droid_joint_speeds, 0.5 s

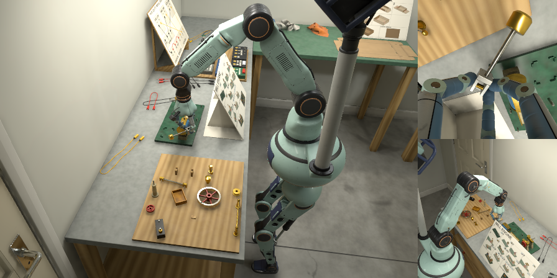R joints -5 28 103 -2 50 59, 466 37 985, -10 -2 -99, 59 -80 -4, 13, tips 0 -26 146, 6 6 143, -7 6 143. Torso joints 314. Base. Camera 266 1120 1853, 8 -76 -65, -99 -12 3

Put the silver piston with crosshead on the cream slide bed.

[0.54, 0.01, -0.13, 0.06, -0.03, -1.74, 1.00, 0.000, 0.000, 0.000, 0.002, 0.000, 0.000, -0.002, 0.000, 0.002, 0.000, 0.000, 0.000, 0.000]
